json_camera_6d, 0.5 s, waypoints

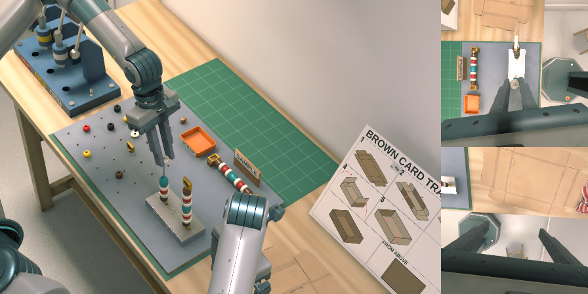R 31 292 1376, -6 68 74, 54 64 -54, 128. L -138 26 1682, 14 79 60, -67 52 -53, 23. Base. Camera 1480, 5 -67 -74
{"right": {"position": [0.031, 0.292, 1.376], "rotation": [0.837, -0.370, 0.403, 0.544, 0.638, -0.544], "gripper": 0.128}, "left": {"position": [-0.138, 0.026, 1.682], "rotation": [0.728, 0.332, -0.600, -0.672, 0.521, -0.526], "gripper": 0.023}, "base": [0.000, 0.000, 0.000]}

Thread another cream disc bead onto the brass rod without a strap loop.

{"right": {"position": [0.031, 0.292, 1.375], "rotation": [0.837, -0.370, 0.403, 0.544, 0.638, -0.544], "gripper": 0.128}, "left": {"position": [-0.139, 0.032, 1.689], "rotation": [0.727, 0.331, -0.601, -0.672, 0.522, -0.526], "gripper": 0.000}, "base": [0.000, 0.000, 0.000]}
